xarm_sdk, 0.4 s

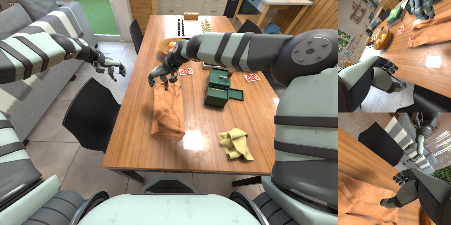R 545 49 885, -1 -1 -100, 38 93 -1, 60, tips 13 3 104, 17 75 105, 3 77 105, -11 76 102. L 619 252 880, 0 0 -100, -80 60 0, 37, tips 13 -14 104, 18 -64 105, 3 -64 105, -11 -64 102. Base. Head 0 55. Camera 126 2 1277, 57 0 -82, 0 -100 0
right.set_servo_cartesian([545.2, 48.9, 884.9, -179.4, -0.2, 157.8])
right.set_gripper_position(637)
right.move_thumb(12.6, 3.1, 104.2)
right.move_index(17.4, 75.5, 105.0)
right.move_middle(3.3, 76.6, 105.2)
right.move_ring(-10.7, 76.4, 102.1)
left.set_servo_cartesian([619.2, 252.0, 879.8, 179.8, -0.2, -126.6])
left.set_gripper_position(391)
left.move_thumb(12.5, -14.3, 104.4)
left.move_index(17.7, -63.7, 105.5)
left.move_middle(3.1, -64.2, 105.0)
left.move_ring(-10.7, -64.2, 102.2)
base.move(0.0, 0.0, 0.0)
head.move(0.1, 55.1)

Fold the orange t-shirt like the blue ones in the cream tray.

right.set_servo_cartesian([583.0, 9.1, 875.6, -179.5, 0.0, 143.9])
right.set_gripper_position(415)
right.move_thumb(12.6, 13.7, 104.3)
right.move_index(17.4, 63.6, 105.1)
right.move_middle(3.3, 64.6, 105.3)
right.move_ring(-10.6, 65.4, 102.1)
left.set_servo_cartesian([632.9, 207.9, 871.5, 179.4, 0.1, -123.5])
left.set_gripper_position(330)
left.move_thumb(13.1, -16.1, 104.0)
left.move_index(17.7, -62.8, 104.9)
left.move_middle(3.1, -63.2, 105.0)
left.move_ring(-10.7, -63.0, 102.2)
